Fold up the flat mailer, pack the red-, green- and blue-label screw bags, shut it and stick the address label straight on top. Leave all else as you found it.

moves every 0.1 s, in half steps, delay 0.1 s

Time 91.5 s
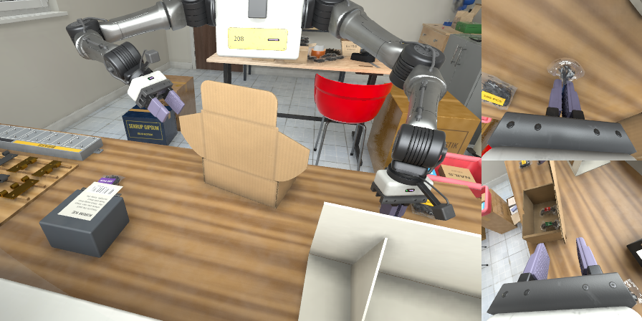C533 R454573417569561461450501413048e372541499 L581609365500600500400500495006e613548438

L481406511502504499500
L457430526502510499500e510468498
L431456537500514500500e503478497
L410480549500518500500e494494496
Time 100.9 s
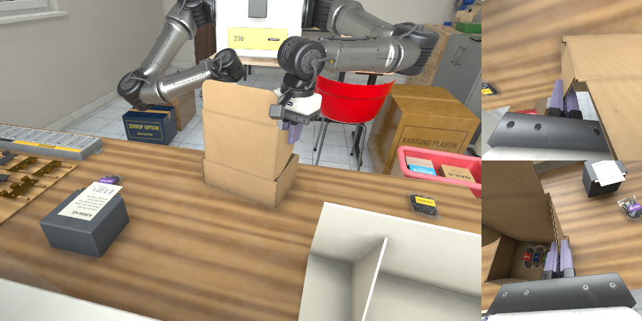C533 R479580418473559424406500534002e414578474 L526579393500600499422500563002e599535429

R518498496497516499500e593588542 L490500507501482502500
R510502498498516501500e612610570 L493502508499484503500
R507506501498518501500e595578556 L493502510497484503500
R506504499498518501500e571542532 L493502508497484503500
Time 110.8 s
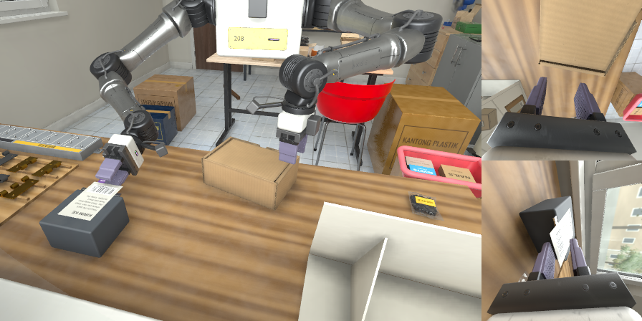C533 R420600378477531408493405470028e388567489 L527586388499600498550502586044e598528428

R499502494
hold
hold
hold
hold
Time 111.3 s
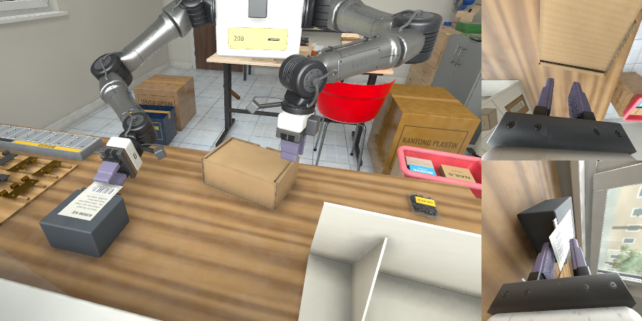C533 R419600377477531408493405470028e389567488 L527587388499600498550502586028e598528428

hold
R500500500500500500472
hold
hold
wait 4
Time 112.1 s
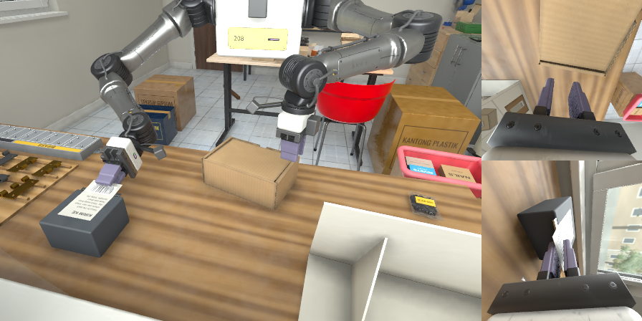C533 R419600377477531408493405470005e389567488 L527587388499600498550502586028e598528428

hold
R500502500
R500498500
R499488498
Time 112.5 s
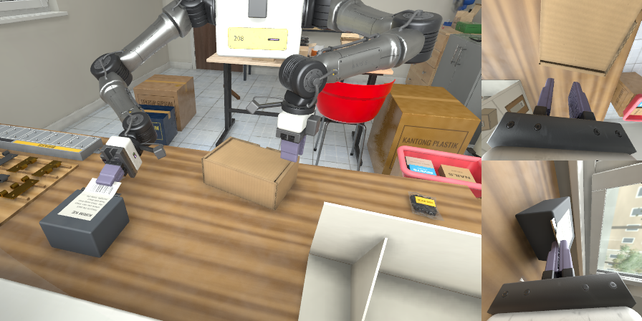C533 R419600376477531408493405470000e389567488 L527587388499600498550502586028e598528428

R499478498
R498472496
R499470494
R499466494
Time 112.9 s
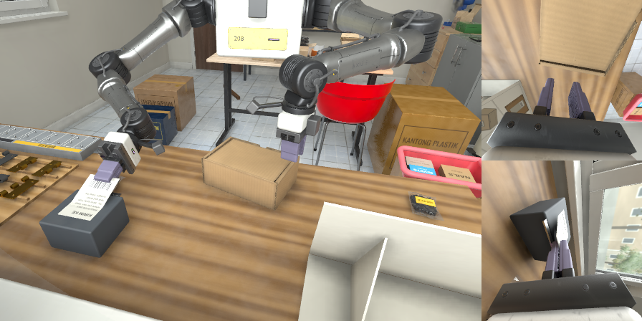C533 R419596376477531408493405470000e388565487 L527586388499600498550502586028e598528428

R498464490
R496462486
R495460485e494474487
R500458489
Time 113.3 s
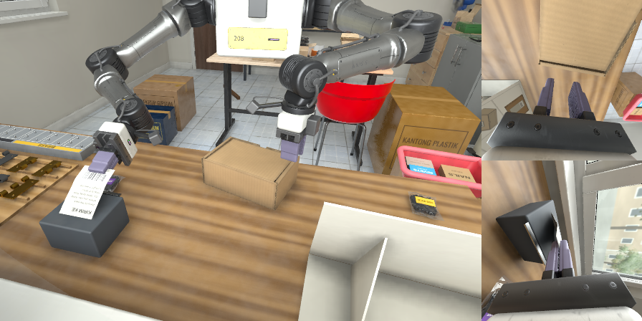C533 R419588374477531408493405470000e387562486 L527587388499600498550502586028e598528428

R505456498
R527464512500502500500
R557480529500506500500
R584496541500508500500
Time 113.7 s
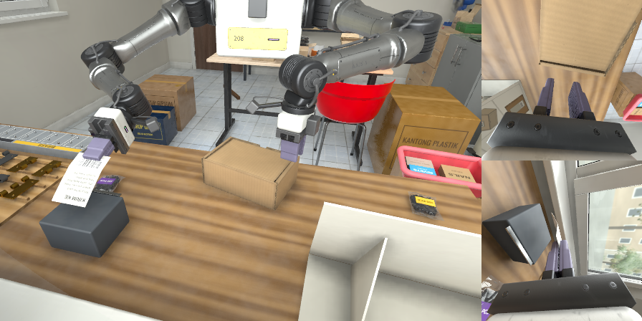C533 R421579373477531408493405470000e386557484 L527586388499600498550502586028e598528428

R596502547500510500500
R596502549500510500500e539528474
R594504548500510500500e544526471
R594504548500510500500
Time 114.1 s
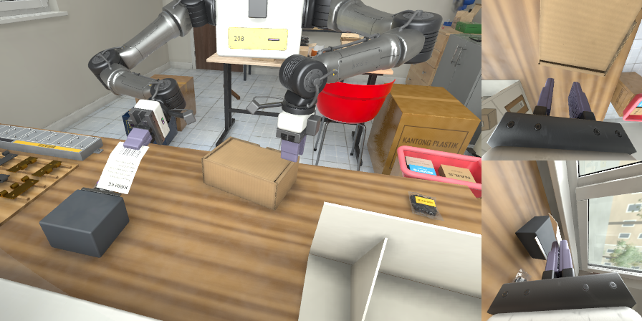C533 R440579383471531410491405470000e393563480 L527587388499600498550502586028e598528428

R596504549500510500500
R598504548500508500500
R596504549500508500500
R595502550500510500500e576528468
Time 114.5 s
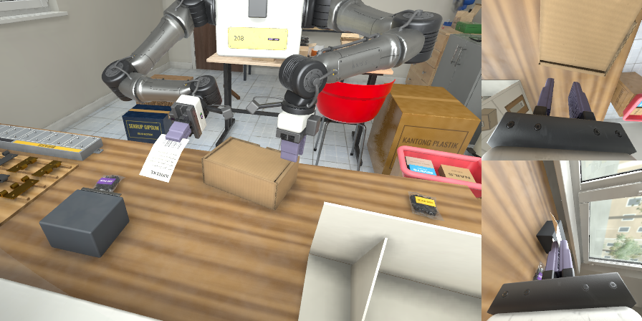C533 R460580394465531412489405471000e405570474 L527587388499600498550502586028e598528428

R596502549500510500500e582526468
R596502547500510500500e586526472
R596504549500510500500e592526476
R594502548500508500500e596534490
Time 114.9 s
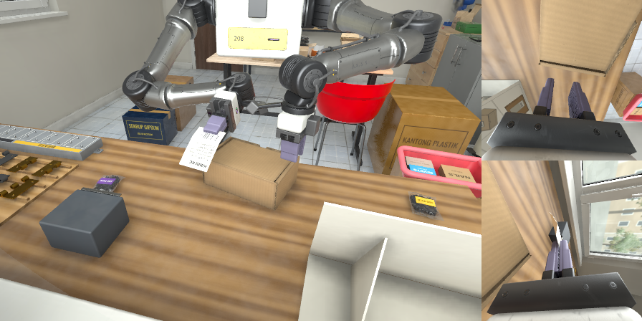C533 R481580405458531415487405472000e423576467 L527587388499600498550502586028e598528428

R588504546500508500500e605556514
R572504538500508500500e597564535
R550502528e573550535
R525500513500502500500e540526521
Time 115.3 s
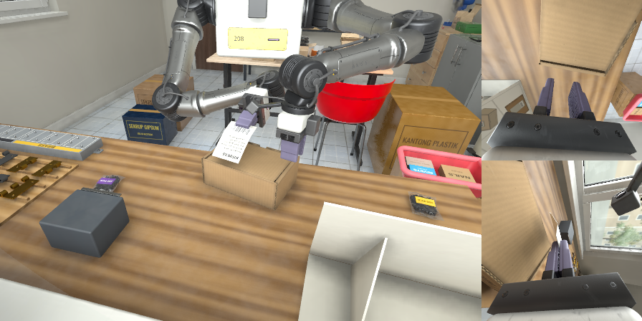C533 R500581414453531417485405473000e444587470 L527586388499600498550502586028e598528428

R508500503e517510508
hold
hold
hold
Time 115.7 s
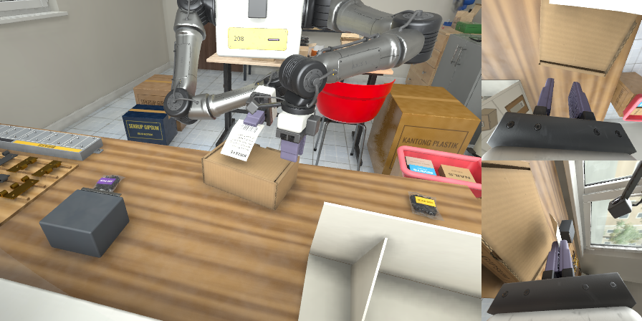C533 R503581416452532418484405473000e449590472 L527587388499600498550502586028e598528428

R500506500e501506508
R500510500498500501500e505514515
R499518503e505518520 L496502502
R501524502e506520524 L490502507
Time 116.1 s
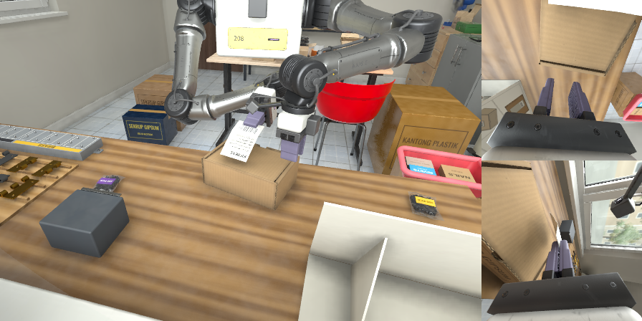C533 R503582416452531418484405473000e450592474 L527586388499600498550502586028e598528428

R502528504e509524531 L470504516
R502530505e515528537 L451506527
R504530509e518532540 L437506535
R505530511504500498500e521530541 L429506538
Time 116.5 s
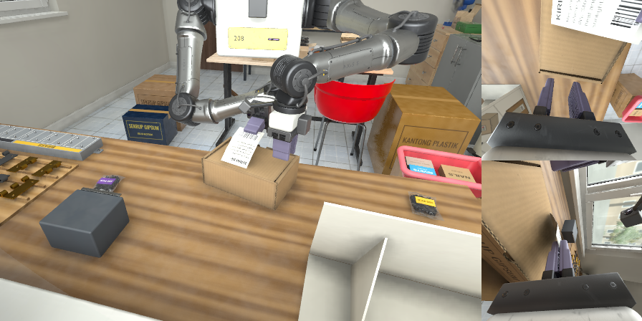C533 R503588417452531418485405473000e451597480 L521587391499600498550502586028e594529427

R507530510507500497500e523528542 L428508539
R503530507506500495500e524526544 L429512538
R502528505506500495500e521520537 L439522536
R502520504507500497500e516512526 L449532532
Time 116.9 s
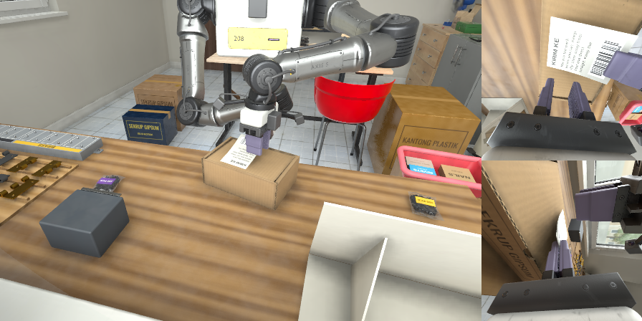C533 R504594419453535419482406470000e456603490 L506589400499600498550502586028e583530425

R501510502505500498500 L464538523
R501504502 L476538515
L488534508
L497528503
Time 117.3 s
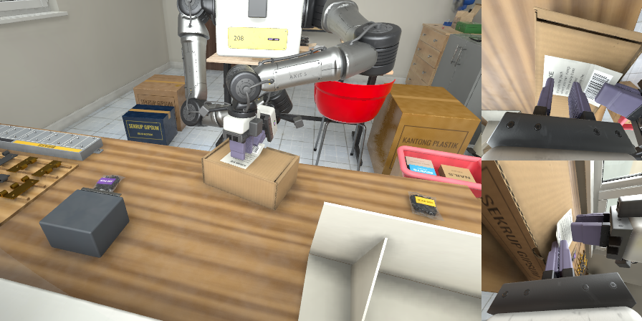C533 R505597419453539420481408466000e458605493 L497597405499600498550502586028e576535425

L501520502
L503514501
hold
hold
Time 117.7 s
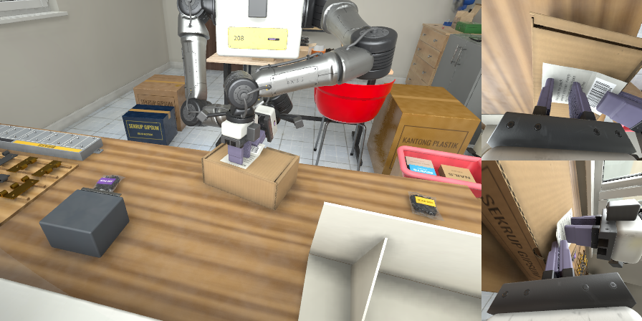C533 R505597419453539421481408466000e458605493 L497599405499600498550502586028e575537425

R501498502500500500510
R501498502500500500508e508506507
Re511506510
hold
